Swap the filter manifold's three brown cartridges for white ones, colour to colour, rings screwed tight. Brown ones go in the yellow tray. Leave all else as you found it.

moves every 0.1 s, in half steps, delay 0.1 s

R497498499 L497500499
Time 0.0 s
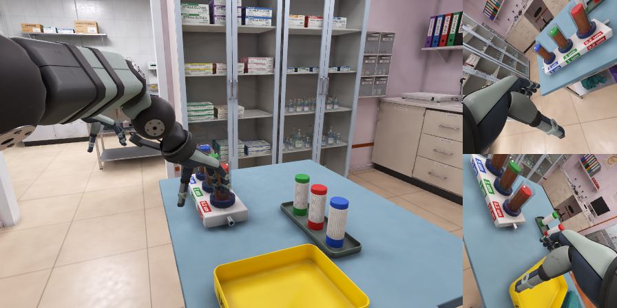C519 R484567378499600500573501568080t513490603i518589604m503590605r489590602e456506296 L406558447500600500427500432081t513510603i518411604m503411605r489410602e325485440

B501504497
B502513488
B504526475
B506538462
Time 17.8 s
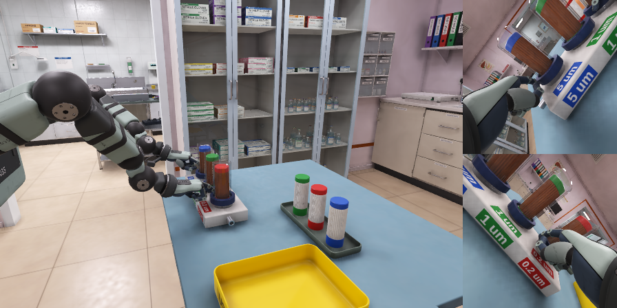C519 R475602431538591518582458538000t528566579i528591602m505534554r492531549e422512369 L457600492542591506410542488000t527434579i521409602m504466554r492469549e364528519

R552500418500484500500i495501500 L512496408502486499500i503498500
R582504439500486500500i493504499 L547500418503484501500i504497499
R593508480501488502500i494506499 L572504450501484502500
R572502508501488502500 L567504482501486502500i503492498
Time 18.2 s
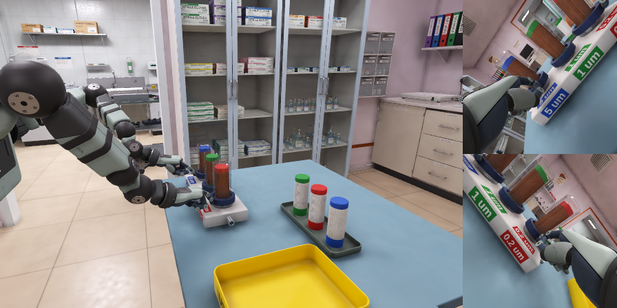C519 R484602415536590522577457548000t528566579i522583604m505534554r492531549e424514359 L459599474542590510412543479000t527434579i524415604m504466554r492469549e378530506

R525486492500496500500i500507498 L517490485500494500500i501493498
R488472466499504498500i500508497 L458474487499504498500i500493497e486490513
R481476469i503505498 L407472533499514498500i499498499e429478574
R490490487i503502499 L397484571500518500500i498501500e392482600
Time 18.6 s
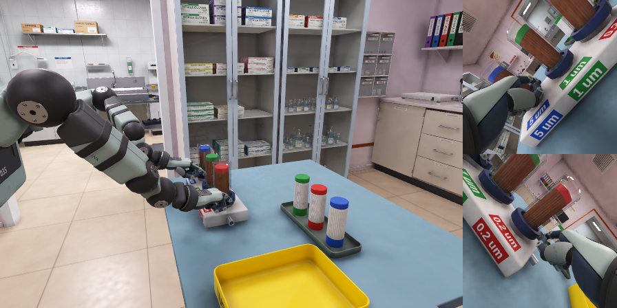C519 R490600413535591523576458549000t528566579i521593602m505534554r492531549e423511356 L461597472541591511412542478000t527434579i526406601m504466554r492469549e374528510

Ri503499500 L434496558e423494566
R502504504 Le474500519
hold
L500500496500500500500
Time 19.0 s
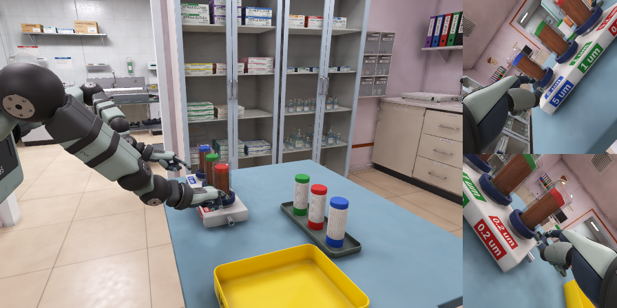C519 R489600413535591522576458549000t528566579i524592602m505534554r492531549e423512356 L449596482542591508411542483000t527434579i524407602m504466554r492469549e364527518

hold
hold
L498498501
R497498499 L501498502
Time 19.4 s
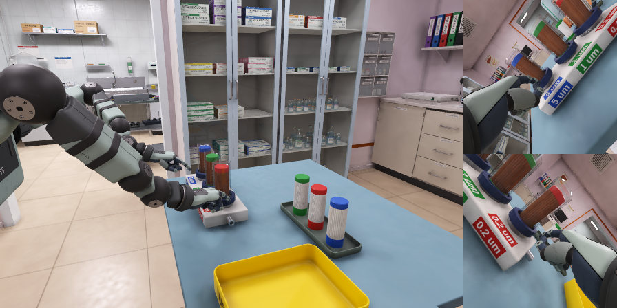C519 R489600413536591523576458549000t528566579i524592602m505534554r492531549e423512356 L449596482542591508411542483000t527434579i524407602m504466554r492469549e364527518

R451494514500506500500 L525502543500506500500
R388488535500518500500 L557504601500516500500
R394490584500522500500 L568508596500518500500
R450498632499522498500e499520624 L560516542499514498500
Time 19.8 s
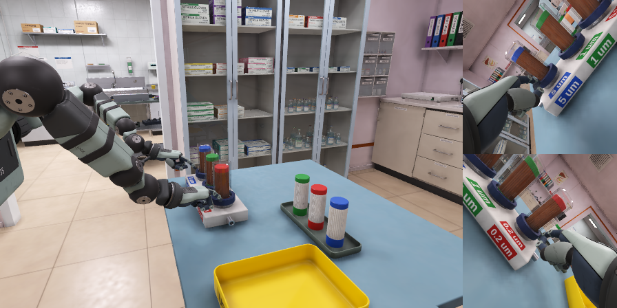C519 R475598417537591520580458543000t528566579i524592602m505534554r492531549e420506363 L457597494542591505410542489000t527434579i524407602m504466554r492469549e361529520

R508514616500520500500e508548611 L523516489499504498500
R543522553500514500500e510548559 L474508468502494499500
R524514491500504500500 L448496447502486499500
R481500456500494500500 L451492421500484500500e516498488
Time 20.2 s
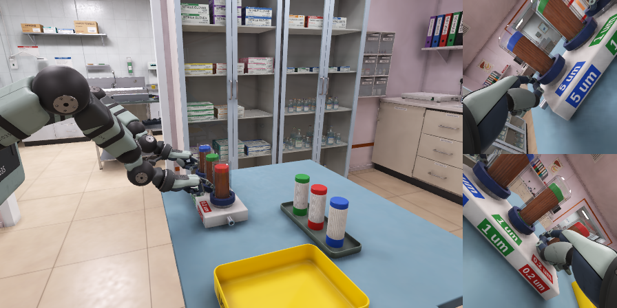C519 R478602436539591515584458533000t528566579i524592602m505534554r492531549e421514377 L459600493542591505410542489000t527434579i523407602m504466554r492469549e363529519

R472496431500486500500i499499501 L485492408500486500500i502500500
R491500411500484500500 L528496409502486499500
R532502414502484499500 L560500436502484499500i503496499
R569504430500486500500i495501500 L573502467501484502500
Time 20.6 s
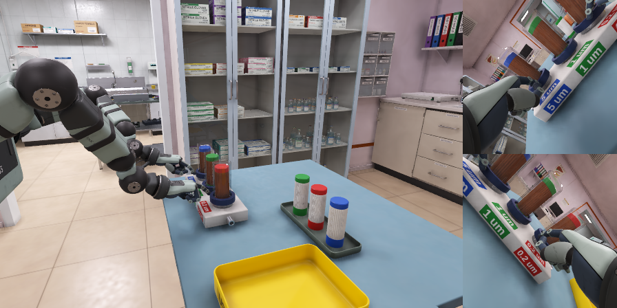C519 R473601423538591519580458542000t528566579i528590603m505534554r492531549e421509364 L457599476542590509412543480000t527434579i523416604m504466554r492469549e375531509

R585506464498486501500i495504499 L545496483i501491497
R581508503497486504500i497504499 L499486479500500500500i500493498
R541496503i500503499 L442480514499510498500i499497499
R498478472499500498500 L403480575500516500500i499500500e396478598
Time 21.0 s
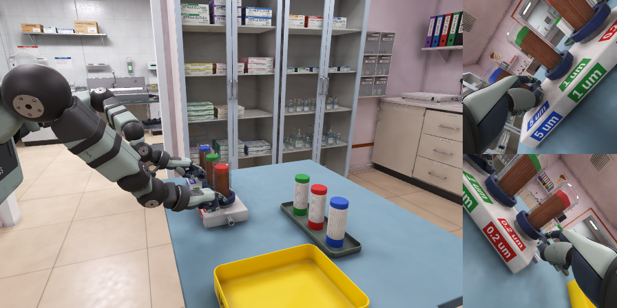C519 R490602417535591523576458549000t528566579i521592602m505534554r492531549e424513360 L463598470541591511412542477000t527434579i526406601m504466554r492469549e377529507

R436472482499510498500i502501499 L432490619498520501500i498502501e381496603
R381480524500518500500i502499500 L509500635498522501500e418518565
R399496586500522500500 L561512600499520498500e482524518
R461508632498522501500 L565524535500514500500i500501500
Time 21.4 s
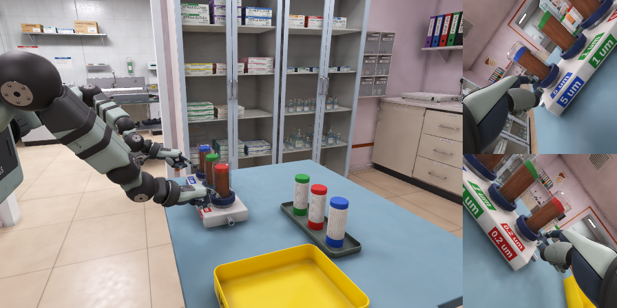C519 R474597418537591520580458543000t528566579i523593602m505534554r492531549e419506365 L457596495542591505410542489000t527434579i524407602m504466554r492469549e360531522

R516516614500520500500 L529520486500504500500
R541518554500514500500 L475506470502494499500
R519512493500504500500 L446494451502488499500
R481502460502494499500 L449492429500486500500
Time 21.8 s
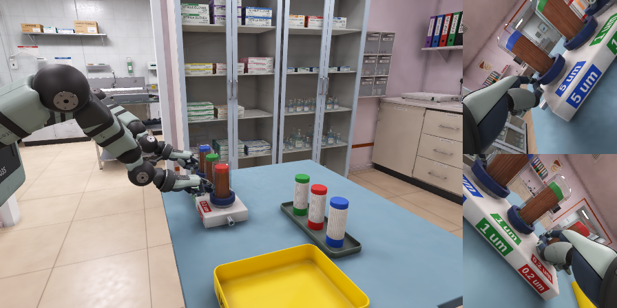C519 R478601436539591515585458533000t528566579i524592602m505534554r492531549e420512379 L459600494542591505410542490000t527434579i523408602m504466554r492469549e362531520

R472498436502488499500 L476494416500486500500
R490500418500484500500 L508496419502486499500i503496499e560504454
R519500418500486500500 L503492450i503495498e532502474
R543502433500488500500i498503499 L476484491500500500500i502495498e485496511
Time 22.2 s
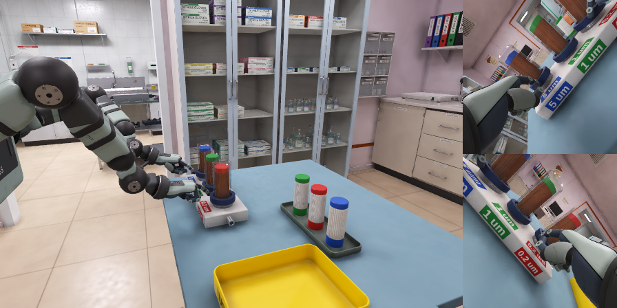C519 R473601423538591519581458541000t528566579i526589603m505534554r492531549e420508367 L455599478542590509411543481000t527434579i524412603m504466554r492469549e370530514

R521492461i498505499 L484480499498498501500i501497499e493490503
R475480485500500500500i499507498 L521482474500492500500i499500500
R448456489498508505500i499505498 L546488452502486499500
R446428479495514513500i500501499 L546498447500484500500
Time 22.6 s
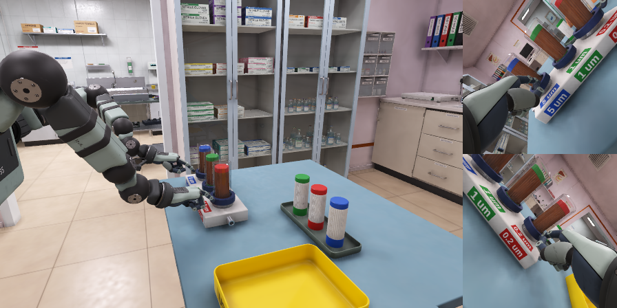C519 R474599416536591520580458543000t528566579i523593602m505534554r492531549e418503362 L456596475541591510412542478000t527434579i525407602m504466554r492469549e375529509

R449412476492518521500i501499500 L532512460500486500500
R451412477491522527500 L517524479502490499500
R455414479489524528500 L506522493502494499500
R458416482489524528500
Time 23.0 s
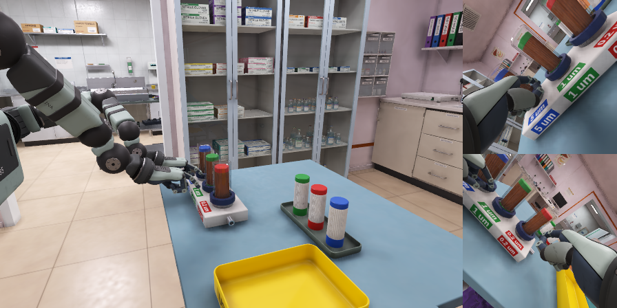C519 R464581411524596511591474533000t528566579i524593602m505534554r492531549e401486360 L462599468540591514414542470000t527434579i524408602m504466554r492469549e383533500

R457416480491524527500
R456414477491522527500
R458422478493518523500
R465436483495512518500e459482484
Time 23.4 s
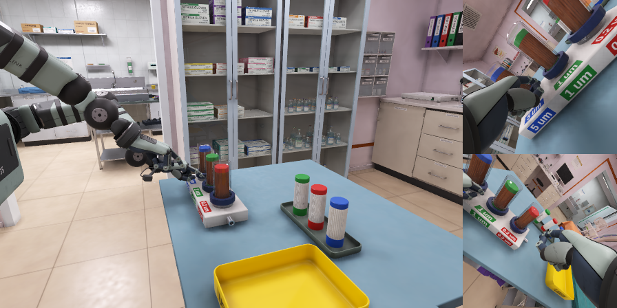C519 R454564406506600502598494518000t528566579i524592602m505534554r492531549e386477357 L462600468540591515415542470000t527434579i524408602m504466554r492469549e383533500

R478462491496506511500e480492490
R489484496e495498498
Re503502501
hold
